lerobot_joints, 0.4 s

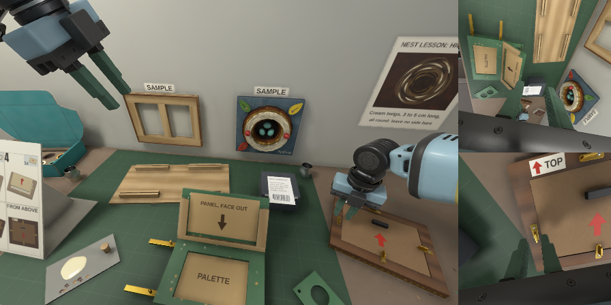R joints 125 32 -120 79 105 -68 58, 584 -237 60, 0 1 -100, -29 -96 -1, 20. L joints 2 128 50 103 129 -79 132, 460 279 413, 29 -23 -93, 96 7 29, 34. Torso joints 436. Base. Camera 183 18 523, 79 17 -59, 21 -98 0
{"right_j1.pos": 124.6, "right_j2.pos": 32.3, "right_j3.pos": -120.3, "right_j4.pos": 79.0, "right_j5.pos": 105.3, "right_j6.pos": -68.1, "right_j7.pos": 58.0, "right_grip.pos": 18, "left_j1.pos": 1.5, "left_j2.pos": 128.0, "left_j3.pos": 49.8, "left_j4.pos": 102.6, "left_j5.pos": 129.0, "left_j6.pos": -78.9, "left_j7.pos": 131.7, "left_grip.pos": 31, "t1.pos": 435.8, "forward.pos": 0.0, "left.pos": 0.0, "turn_left.pos": 0.0}

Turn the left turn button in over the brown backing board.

{"right_j1.pos": 123.6, "right_j2.pos": 31.9, "right_j3.pos": -120.4, "right_j4.pos": 78.3, "right_j5.pos": 104.8, "right_j6.pos": -67.6, "right_j7.pos": 58.0, "right_grip.pos": 18, "left_j1.pos": 1.5, "left_j2.pos": 128.0, "left_j3.pos": 49.8, "left_j4.pos": 102.5, "left_j5.pos": 129.0, "left_j6.pos": -78.9, "left_j7.pos": 131.7, "left_grip.pos": 31, "t1.pos": 435.8, "forward.pos": 0.0, "left.pos": -0.1, "turn_left.pos": 0.0}
